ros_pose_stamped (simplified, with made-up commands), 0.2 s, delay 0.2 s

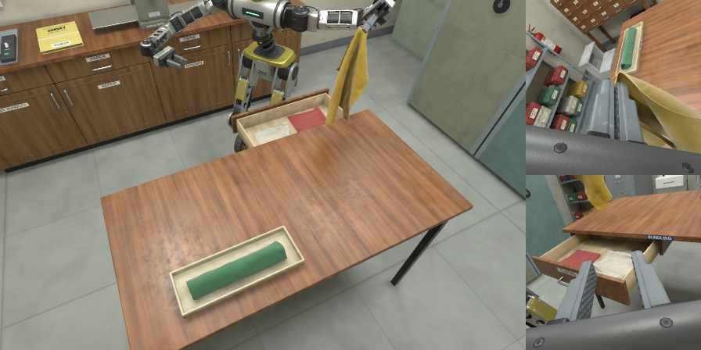R 448 -189 1001, -2 100 -9, 100 2 0, 37. L 325 586 1303, 94 -9 -32, -32 -56 -76, 2. Base. Camera 1475 842 1845, -56 -32 -76, -50 87 1
right_pose: {position: {x: 0.4484, y: -0.1887, z: 1.0008}, orientation: {x: -0.516, y: -0.528, z: -0.471, w: 0.483}}
right_gripper: {position: 0.0372}
left_pose: {position: {x: 0.3249, y: 0.5863, z: 1.3031}, orientation: {x: -0.705, y: 0.403, z: -0.532, w: 0.238}}
left_gripper: {position: 0.0017}
base: {forward: 0.0000, left: 0.0000, turn_left: 0.000}

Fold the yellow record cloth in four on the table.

right_pose: {position: {x: 0.4491, y: -0.1868, z: 1.0008}, orientation: {x: -0.514, y: -0.530, z: -0.470, w: 0.485}}
left_pose: {position: {x: 0.3581, y: 0.5650, z: 1.3034}, orientation: {x: -0.692, y: 0.426, z: -0.539, w: 0.221}}
left_gripper: {position: 0.0000}
base: {forward: 0.0018, left: 0.0000, turn_left: 0.063}
